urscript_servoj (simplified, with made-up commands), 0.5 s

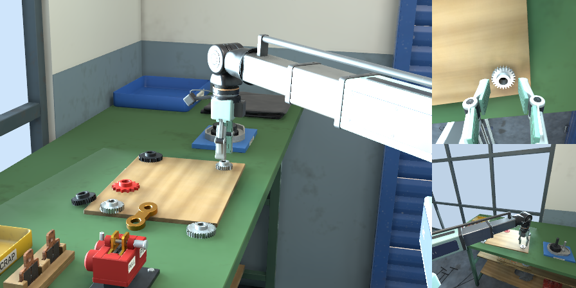R joints 42 92 129 139 0 -92 -37, 587 -491 876, 0 0 -100, -9 -100 0, 42. Torso joints 583. Base. Camera 283 982 1350, 21 -93 -29, -97 -22 2
servoj([0.7409, 1.6121, 0.129, 0.139, -0.0003, -1.6096, -0.6524])
rq_move(143)
set_torso([0.583])
set_base([0.000, 0.000, 0.0000])

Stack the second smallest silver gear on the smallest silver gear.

servoj([0.7407, 1.5846, 0.128, 0.138, -0.0003, -1.5812, -0.6523])
